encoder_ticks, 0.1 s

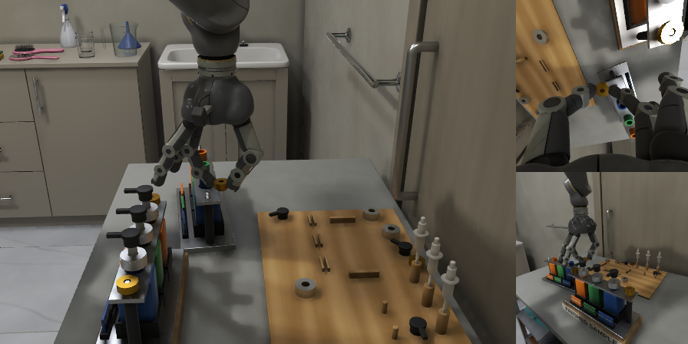R joints 10 36 48 110 -51 59 -135, 508 241 153, 1 0 -100, -100 7 -1, 19, tips 0 -22 175, 30 102 173, 0 21 178, -30 102 174. Torso joints 833. Camera 748 -539 537, -20 89 -42, 98 22 0
2162,2455,2597,3298,1470,2714,508,19,0,-22,175,30,102,173,0,21,178,-30,102,174,833

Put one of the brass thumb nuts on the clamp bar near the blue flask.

2163,2438,2618,3336,1476,2696,501,5,0,-9,171,30,98,175,0,0,170,-30,101,173,833
